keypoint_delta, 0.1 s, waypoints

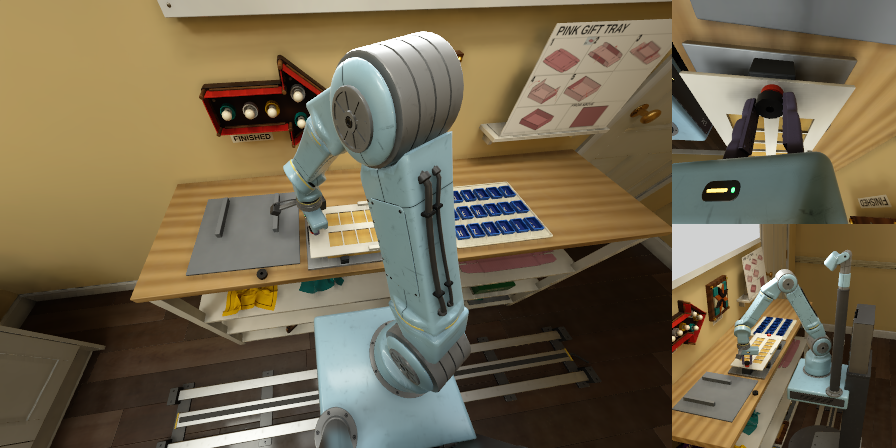R -72 539 405, 0 100 0, -43 0 90, 28. Base. Camera 614, 0 80 60, 100 0 0

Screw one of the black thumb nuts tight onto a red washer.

R501499501501500490499501510
